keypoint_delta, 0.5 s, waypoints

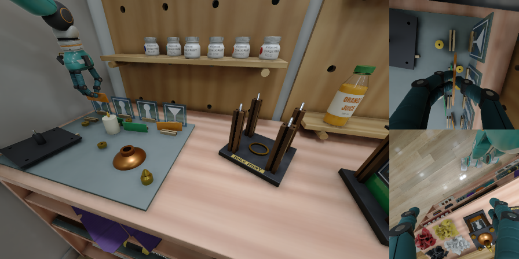R 345 -69 -206, 0 100 0, -71 0 71, 126, tips 0 -75 146, 12 74 147, -12 74 147. L -389 174 545, 3 100 9, 28 -10 96, 0, tips 0 9 145, 12 -8 146, -12 -7 147. Base. Head 45 32. Camera 318, 0 53 85, 100 0 0

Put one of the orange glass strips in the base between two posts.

R501500500500500500500500500 L501499500500500500500500499t500486493i500510495m500512494 B529447499 E499500
